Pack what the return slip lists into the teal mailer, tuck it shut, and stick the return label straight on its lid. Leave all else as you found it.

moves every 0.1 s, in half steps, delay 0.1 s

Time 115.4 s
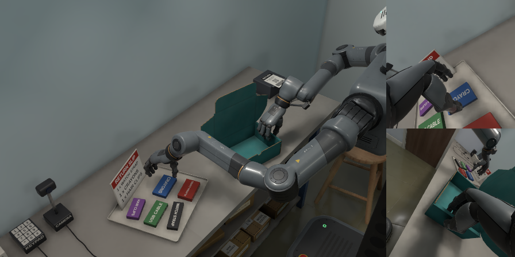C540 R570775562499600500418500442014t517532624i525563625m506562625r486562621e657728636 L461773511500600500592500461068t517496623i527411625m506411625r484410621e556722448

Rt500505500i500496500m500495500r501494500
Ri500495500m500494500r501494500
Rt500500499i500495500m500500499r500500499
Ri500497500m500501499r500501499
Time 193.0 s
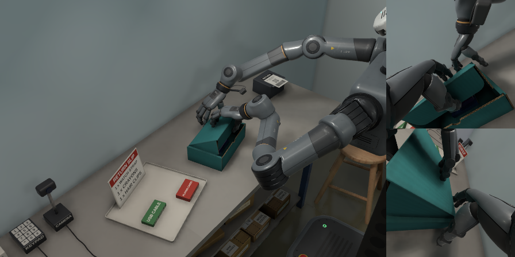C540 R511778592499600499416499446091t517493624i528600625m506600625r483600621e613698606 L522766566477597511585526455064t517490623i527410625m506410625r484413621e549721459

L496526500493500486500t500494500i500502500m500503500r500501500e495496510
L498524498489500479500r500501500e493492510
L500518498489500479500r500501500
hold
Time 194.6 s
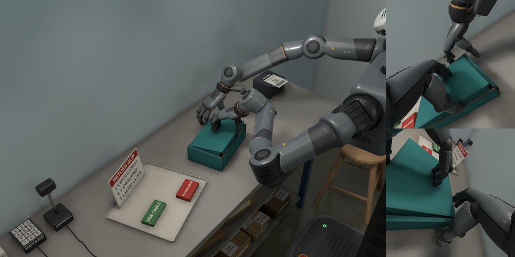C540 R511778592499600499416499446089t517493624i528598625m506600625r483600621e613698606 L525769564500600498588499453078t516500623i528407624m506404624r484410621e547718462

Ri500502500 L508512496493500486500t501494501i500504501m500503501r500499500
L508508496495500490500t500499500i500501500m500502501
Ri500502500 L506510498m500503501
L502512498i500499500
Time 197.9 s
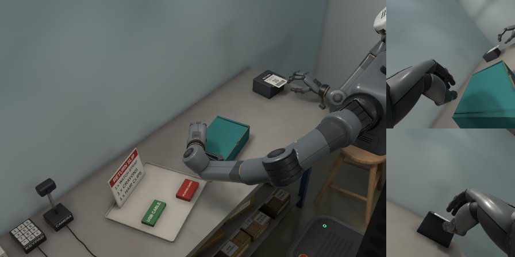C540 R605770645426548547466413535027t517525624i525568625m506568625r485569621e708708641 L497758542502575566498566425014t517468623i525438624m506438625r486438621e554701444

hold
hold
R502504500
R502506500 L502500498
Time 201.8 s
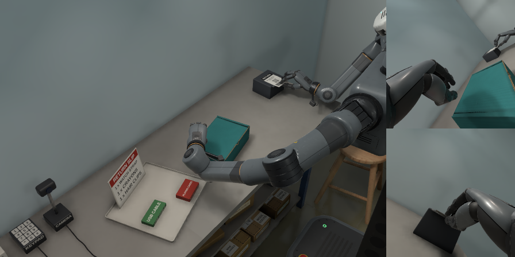C540 R597772654427549548465413535000t517540623i524553625m506555625r487554621e702710643 L498758542502575566498566425014t517468623i525438624m506438625r486438621e554701443

R506474494498500500500
R513466487496498500500
R521456481494498502500
R527448474494496502500
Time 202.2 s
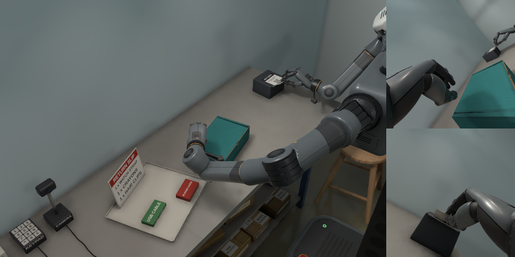C540 R598767653427550547464414536000t517541622i524553624m506554624r487551620e705706642 L498758542502575566498566425014t517468623i525438624m506438625r486438621e554701443

R534438464492494502500
R539428454490492503500
R525434447490492505500
R501452442492494504500
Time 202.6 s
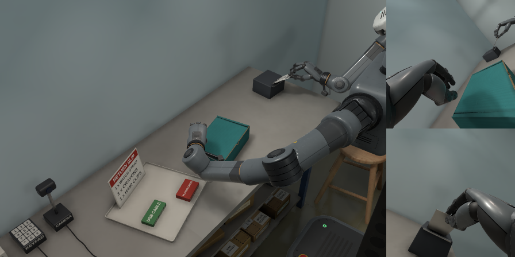C540 R605754645424552540464416540000t517541622i524553624m506554624r487551620e714694639 L498758542502575566498566425014t517468623i525438624m506438625r486438621e554701443

R469474440496496502500t501511496m500495498
R445492441498498500500e459546526
R432502438498498500500
R428504434498496502500
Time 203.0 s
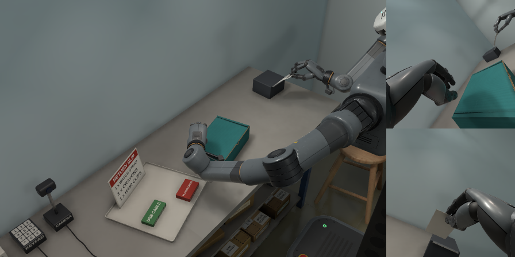C540 R600747632422552536464417542000t517541622i524553624m506554624r487551620e712695640 L498758542502575566498566425014t517468623i525438624m506438625r486438621e554701443

R428504432
R428504432498498500500e416576511
R426504432496498500500e410570503
R426504432e412568495
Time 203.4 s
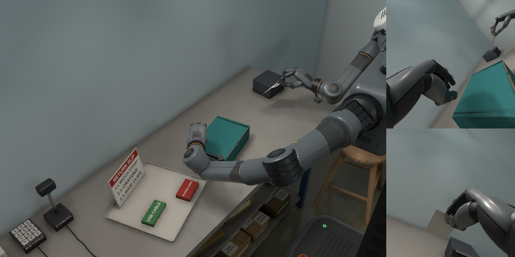C540 R585748617421552534464417542000t517541622i524553624m506554624r487551620e696712644 L498758542502575566498566425014t517468623i525438624m506438625r486438621e554701443

R428502434498498500500e413564485
R428502434498498500500e413558477 L500500500
R428502432498496502500e412550471
R428504432e414544467
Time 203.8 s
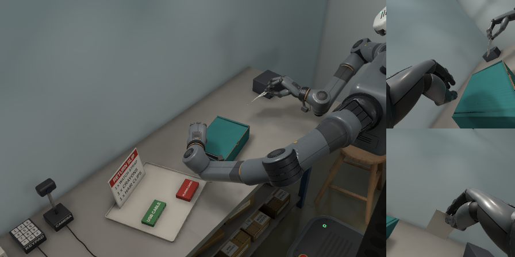C540 R571748605421552532463418544000t517541622i524553624m506554624r487551620e677726641 L498758542502575566498566425014t517468623i525438624m506438625r486438621e554701443

R428504434498498500500e416540459
R428502434498498500500e419532454
R428502434496498500500e421526450
R430502434e423522446
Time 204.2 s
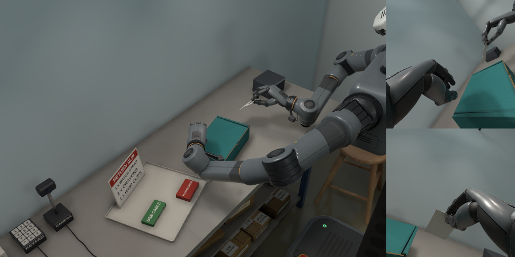C540 R553749588420552530463418544000t517541622i524553624m506554624r487551620e658735632 L497758542502575566498566425014t517468623i525438624m506438625r486438621e554700444

R430504434498498500500e429518444
R428502434498496502500e431512440
R428502434e434506438
R428502434498498500500e438502433
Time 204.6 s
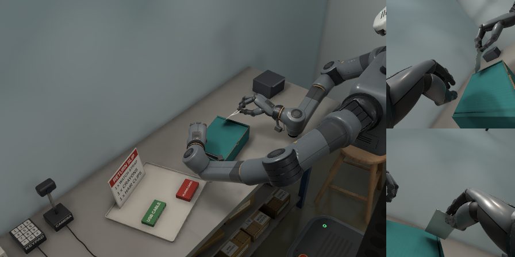C540 R537750574420552528463419545000t517541622i524553624m506554624r487551620e642739619 L497758542502575566498566425014t517468623i525438624m506438625r486438621e554701443

R428504434496498500500e442498429
R433502440496496502500
R458500462
hold
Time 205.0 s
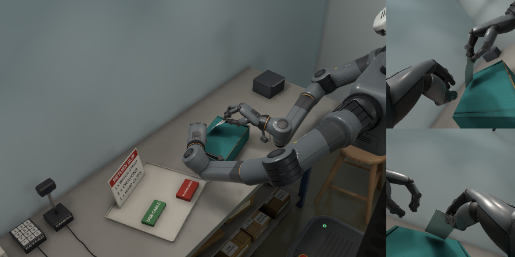C540 R522750559419552526463419546000t517541622i524553624m506554624r487551620e629739604 L497758542502575566498566425014t517468623i525438624m506438625r486438621e554701443

hold
hold
hold
hold
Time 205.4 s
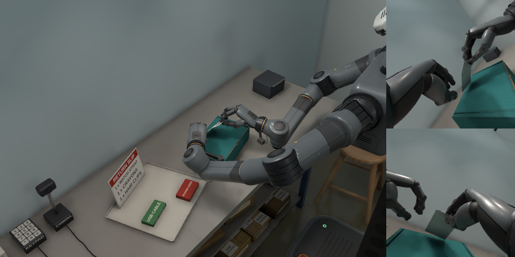C540 R520750558419552525463420546000t517541622i524553624m506554624r487551620e628739602 L498758542502575566498566425014t517468623i525438624m506438625r486438621e554701443

Rt502510497i499491496
R498498500
hold
R500498500
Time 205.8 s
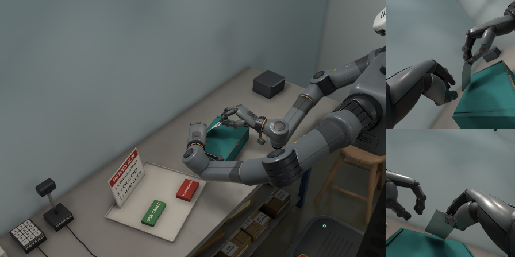C540 R520750558419552525463420546000t517541623i524552624m506554624r487551620e628739602 L497758542502575566498566425014t517468623i525438624m506438625r486438621e554701443

hold
hold
R506516500508496498500 L503504512
R510532499514492495500 L505508524
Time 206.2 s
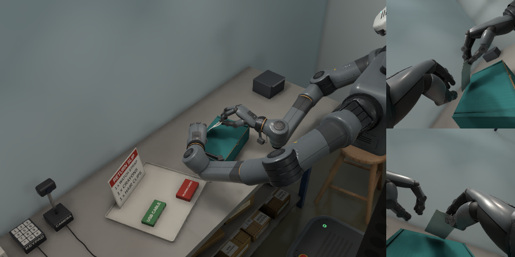C540 R520750557419552525463419546000t517541623i524552624m506554624r487551620e628739602 L497758542502575566498566425014t517468623i525438624m506438625r486438621e554701443

R512538497512492495500 L506512530
R514536495508494498500 L504512528
R518536493e506506500 L503510526
R518534491 L505510526
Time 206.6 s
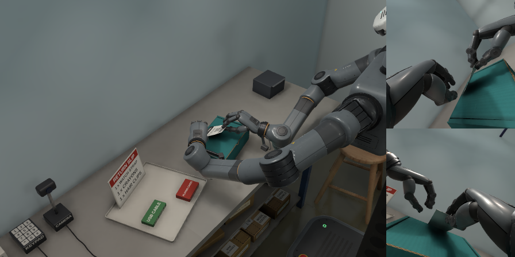C540 R523758557419552526458417537000t517541623i524552624m506554624r487551620e630740604 L498761548502575566498566425014t517469623i525438624m506438625r486438621e553704446

R510518493 L505506516
R504506498 L502502506
hold
hold
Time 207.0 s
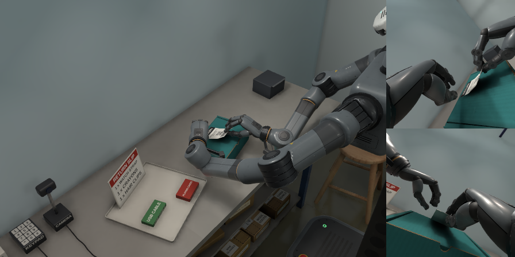C540 R525762556419552526459417537000t517541623i524552624m506554624r487551620e630741603 L499762551502575566498566425014t517469623i525438624m506438625r486438621e552706447

hold
hold
hold
R500498500
hold
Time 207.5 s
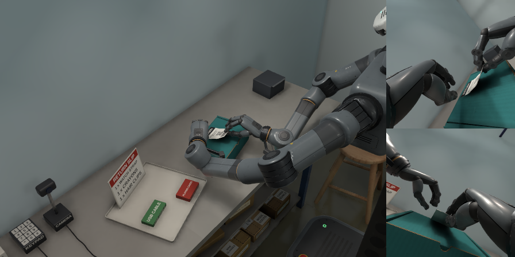C540 R525762556419552525458417537000t517541623i524552624m506554624r487551620e630741603 L499762551502575566498566425014t517469623i525438624m506438625r486438621e552706447

hold
hold
L514506529
L527512561
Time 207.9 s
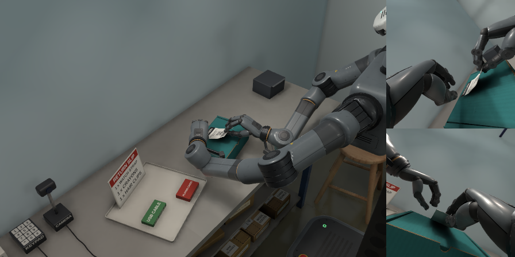C540 R525762555419552525458417537000t517541623i524552624m506554624r487551620e630741603 L499762551502575566498566425014t517469623i525438624m506438625r486438621e552706447

L532514574
L530514568
L518516541
L507520514
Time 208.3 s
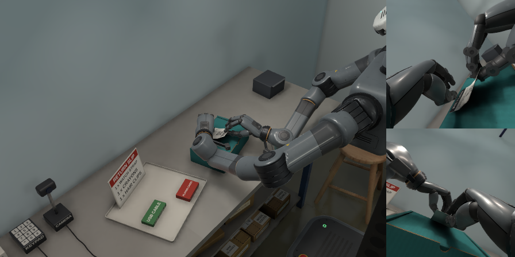C540 R525762556419552526458417537000t517541623i524552624m506554624r487551620e630741603 L506765567502575566498566425014t517469623i525438624m506438625r486438621e550711452

L500522498
Rt501507497i500493497 L500522498
Rt500503499i500498499m500498499
Rt500499500i500501500m500501500r500501500 Lt500503501
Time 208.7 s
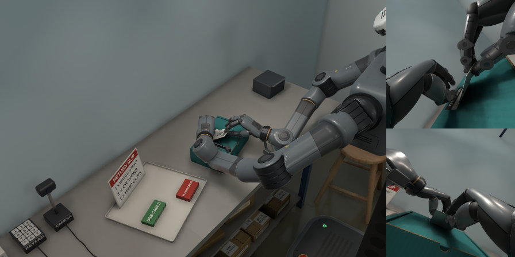C540 R525762555419552526458417537000t517541623i524552624m506554624r487551620e630741603 L506769567502575566498566425011t517465622i525438624m506438625r486438621e550714454

Rt500499500i500502500m500502500r500502500 L500506500t499505502
Rt500498500i500502500m500502500r500503500 Lt499506502
Rt500497500i500503500m500503500r500503500 Lt499507502
Rt500494500i501507500m500506500r499507500 Lt499508502
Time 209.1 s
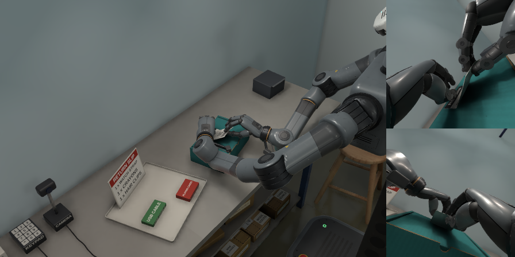C540 R525762555419552526458417537000t517539623i524555624m506556624r487553620e630741603 L506769567502575566498566425010t517464623i525438624m506438625r486438621e550715454

Rt500486500i501512500m500511500r499511500 Lt499509502
Rt501483500i501512500m500511500 Lt499510502
Rt501484500r499510501 Lt499511502
Rt501489500 Lt499511502
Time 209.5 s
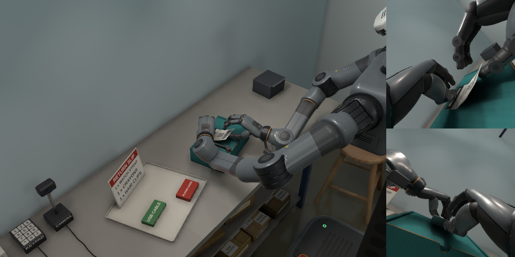C540 R525762556419552526459417537027t516524623i525567624m506567624r486564620e630741603 L506769567502575566498566425010t517465623i525438624m506438625r486438621e550715454

Lt499512502
Rt501498500 Lt499512502
R502500498t501501500 Lt499513502
R504500498t501503500
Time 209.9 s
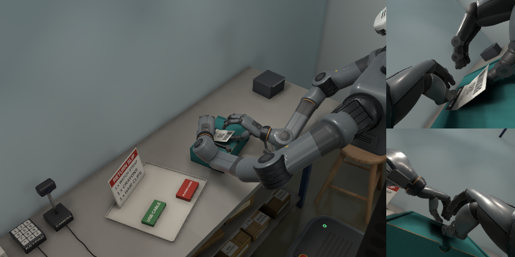C540 R525762556418552526459417537036t517516623i526569624m506569624r485569621e630741603 L506769567502575566498566425012t517466623i525438624m506438625r486438621e550715454

R506500496t501504500 Lt498513502
R506500496t501505500
R506502496 Lt497513502
R506502496t500504500
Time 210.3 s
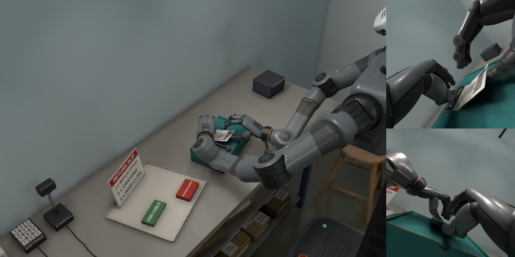C540 R526762555418552526459417537032t517520623i526569624m506569624r485569621e631741603 L506769567502575566498566425013t518467623i525438624m506438625r486438621e550714454

R506500496 Lt496513502
R506500496t500503500 Lt496514502
R508500496 Lt495514502
R508500496t501502500
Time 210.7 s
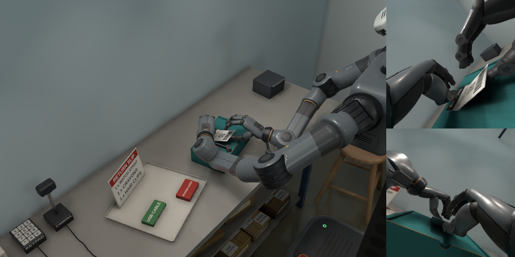C540 R527762554418552526459417537029t517524623i526569624m506569624r485569621e631742603 L506769567502575566498566425013t518467623i525438624m506438625r486438621e550714454

R508500496
R504502500t500500501 Lt496514502
R502502500t499499500
R502502498 Lt497514502
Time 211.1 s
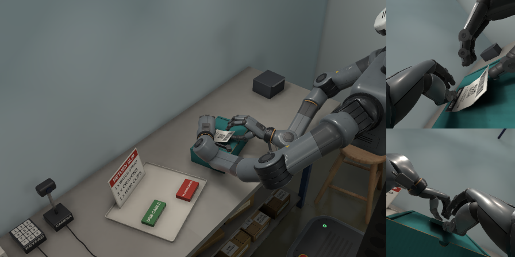C540 R529762554418552525459417537028t517525624i526569624m506569624r485569621e632742603 L506768567502575567498567425014t516468623i525438624m506438625r486438621e550714454

R502502498
R502502498 Lt498515502
R504504498
R504504498
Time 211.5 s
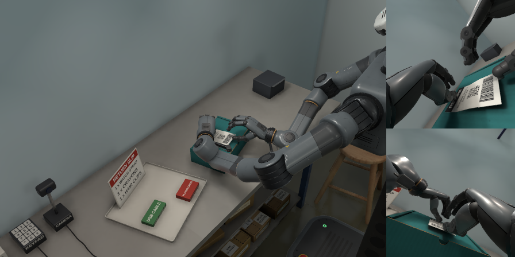C540 R530762553418552526459417537029t517524623i526569624m506569624r485569621e632743603 L506768567502575567498567425014t516468623i525438624m506438625r486438621e550714454

R504502498
R506500498 Lt498515502
R510502493
R514502491 Lt499515502
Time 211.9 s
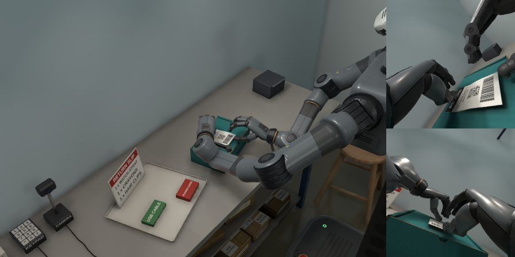C540 R531762552418552526459417537029t517524623i526569624m506569624r485569621e632743603 L506768567502575567498567425014t516468623i525438624m506438625r486438621e550714454

R517498489
R518496491e500500504
R512498493
hold
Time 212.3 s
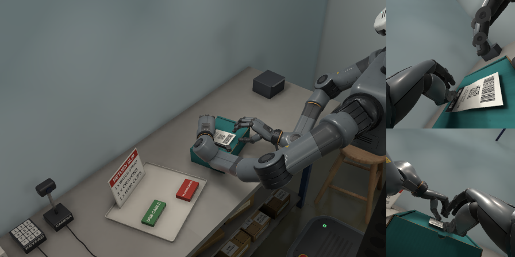C540 R535762550418552526459417537029t517524623i526569624m506569624r485569621e633744603 L506768567502575567498567425014t516468623i525438624m506438625r486438621e550714454

hold
hold
Lt499516502
hold
R496502500
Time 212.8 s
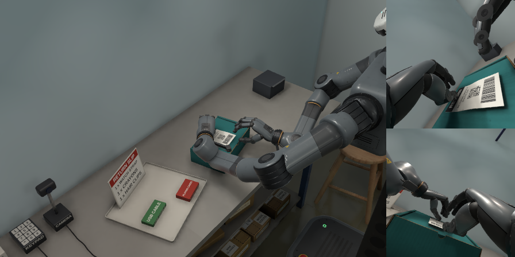C540 R535762550418552526459417537029t517524623i526569624m506569624r485569621e633744603 L506768567502575567498567425014t517468623i525438624m506438625r486438621e550714454

hold
Lt499515502
hold
hold
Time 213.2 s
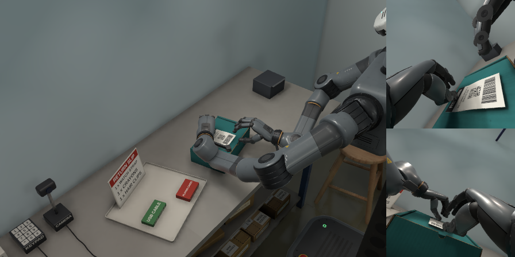C540 R535762550418552526459417537029t517524623i526569624m506569624r485569621e633744603 L506768567502575567498567425014t517468623i525438624m506438625r486438621e550714454

R524490529 L500490500
R547480557502500498500 L504470496
R554478577503496490500e549476585 L529470482
R549480583505494480500e553460591 L554484469500502500500t500496500
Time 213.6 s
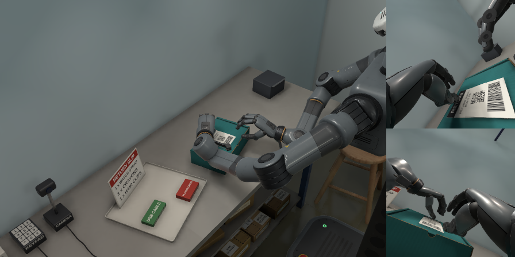C540 R540760555419552526458417537029t517524623i526569624m506569624r485569621e637743610 L506766566502575566498566425025t516479625i525438624m506438625r486438621e550712452

R543480584507492476500e557452589 L548506471t501488499
R539480582509492475500e561446583 L525520485t501488498
R537484584509492475500e566440576 L506528496t501492498
R533486580507492476500e566440564 L500530500
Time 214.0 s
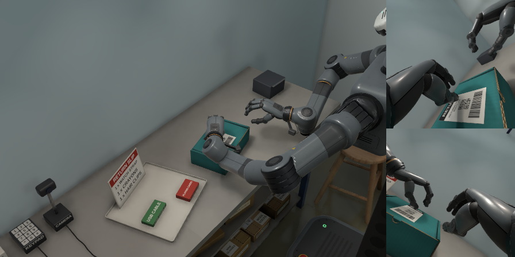C540 R550756573427564524443423529029t517524623i526569624m506569624r485569621e650733629 L515766561502575566498566425018t516472625i525438624m506438625r486438621e554710446

R521490551505494486500e542460538 L502520500
L502504500
L500480498
R498502498 L502462496t500503501
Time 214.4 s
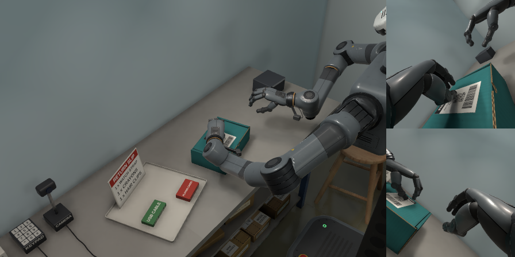C540 R555754585433570523434429524029t517524623i526569624m506569624r485569621e659725638 L515769562502575566498566425012t517466623i525438624m506438625r486438621e554712446

L527468482t500501501
L554488471e524472463
L547506473e519482473
L523518485502500500500
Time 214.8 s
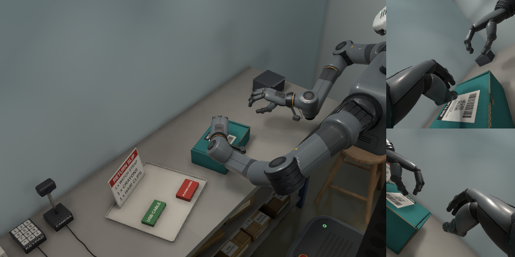C540 R555754585433570523434429524029t517524623i526569624m506569624r485569621e659725638 L521764558502575566498566425015t517469624i525438624m506438625r486438621e557706441

R498500500 L506530496
L500532500
L502520502
L502506500
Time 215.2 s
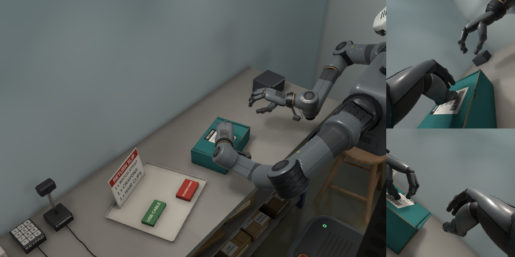C540 R554754584433570524434429524029t517524623i526569624m506569624r485569621e659725638 L524769556502575567498567426014t517468624i525438624m506438625r486438621e558708440

hold
hold
Lt500504500
Lt499505500
Lt499505501
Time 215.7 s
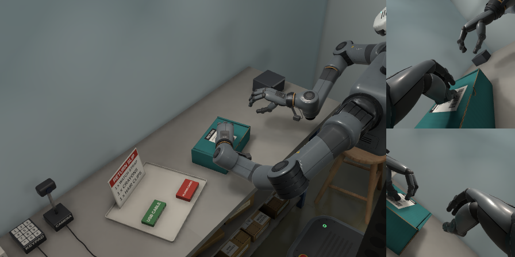C540 R555754584433570524434429524029t517524623i526569624m506569624r485569621e659725638 L524769556502575567498567425011t517466623i525438624m506438625r486438621e558709440

Lt499506501
hold
R502500500 Lt499506501
Lt499506502
Lt499507502
hold
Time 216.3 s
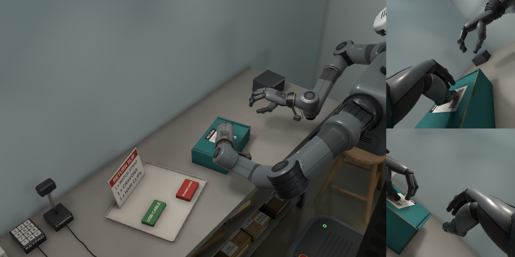C540 R555754584433570524434429524029t517524623i526569624m506569624r485569621e659725638 L524769556502575567498567426012t517467623i525438624m506438625r486438621e558709440

hold
R498500500 L498480500t499507501
L498456496t499508501
L493438482t500501500
L488438461t500497499
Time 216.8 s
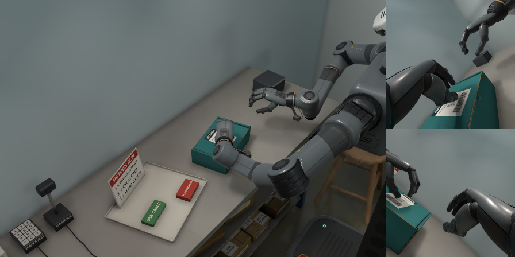C540 R555754584433570524434429524029t517524623i526569624m506569624r485569621e659725638 L523765556502575566498567425019t516473624i525438624m506438625r486438621e558706439

L481452439t501495499
L476468423t501500500i500496500m500496500r500496500
L469478418t500507500i501491500m500491500r499491500
L467476420t500513500i501486500m500487500r499491500
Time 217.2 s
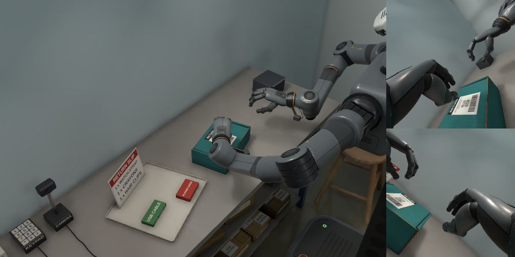C540 R555754584433570524434429524029t517524623i526569624m506569624r485569621e659725638 L520754544502575566498566425017t517470623i525437624m506437625r486437621e562691435

L465472420t500517500i502484500m500483500r499487500
L468470428t500518500i502483500m500482500r498483500
L477482455t500519500i502483500m500482500r499485501
Lt500517500i502482500m500482500r498479500
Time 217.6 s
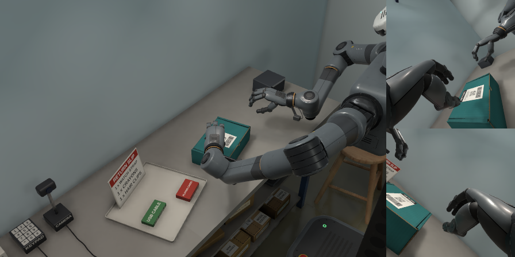C540 R555754584433570524434429524029t517524623i526569624m506569624r485569621e659725638 L512748527502575567498567425053t517487624i527419625m506418625r485421621e566680434

L500502500t500515500i501486501m500482500r498481499
Lt500514498i501490500m500486500r498483499
Li501494499
Li500495499
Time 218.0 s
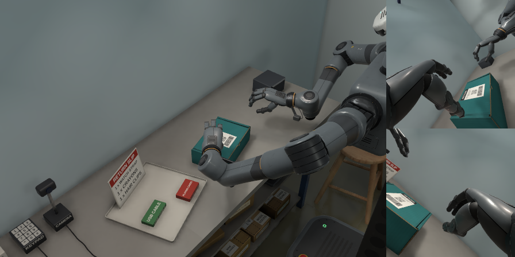C540 R555754584433570524434429524029t517524623i526569624m506569624r485569621e659725638 L511747525502575567498567426091t517506624i528400625m506398625r483400621e566679434

hold
hold
hold
L500498500
